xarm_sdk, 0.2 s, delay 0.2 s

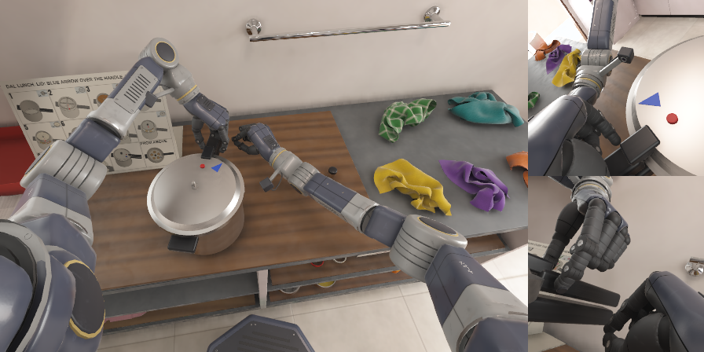R 598 199 146, 31 81 -50, 48 33 82, 0, tips 14 37 123, 18 48 125, 6 44 68, -10 41 61, -21 40 55. L 525 234 184, -15 0 -99, 8 100 -2, 26, tips 17 -15 124, 15 -67 124, 6 -44 65, -10 -42 58, -22 -41 53. Base. Head 12 54. Camera 106 16 693, 57 12 -82, 20 -98 0
right.set_servo_cartesian([597.9, 198.8, 145.8, 121.5, -16.5, 149.2])
right.set_gripper_position(0)
right.move_thumb(14.4, 36.8, 122.7)
right.move_index(18.4, 48.4, 124.7)
right.move_middle(6.1, 44.0, 68.3)
right.move_ring(-9.7, 41.1, 61.0)
right.move_little(-21.3, 40.2, 55.2)
left.set_servo_cartesian([524.7, 234.4, 184.4, -179.1, -8.8, 175.0])
left.set_gripper_position(228)
left.move_thumb(17.1, -14.9, 124.2)
left.move_index(15.0, -67.4, 124.5)
left.move_middle(6.4, -43.8, 65.0)
left.move_ring(-9.8, -42.5, 57.6)
left.move_little(-21.8, -40.9, 52.5)
base.move(0.0, 0.0, 0.0)
head.move(11.5, 54.5)

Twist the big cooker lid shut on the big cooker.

right.set_servo_cartesian([599.9, 187.1, 157.1, 124.0, -16.8, 147.1])
right.set_gripper_position(10)
right.move_thumb(14.4, 28.2, 123.7)
right.move_index(17.0, 64.3, 127.2)
right.move_middle(6.1, 43.5, 70.8)
right.move_ring(-9.7, 41.1, 62.6)
right.move_little(-21.3, 40.2, 56.7)
left.set_servo_cartesian([524.2, 235.5, 201.1, -179.1, -8.6, 175.6])
left.set_gripper_position(220)
left.move_thumb(14.6, -18.9, 124.1)
left.move_index(15.0, -73.3, 125.5)
left.move_middle(6.4, -43.2, 73.8)
left.move_ring(-9.8, -41.5, 63.5)
left.move_little(-21.6, -40.2, 57.8)
base.move(0.1, 0.1, 0.0)
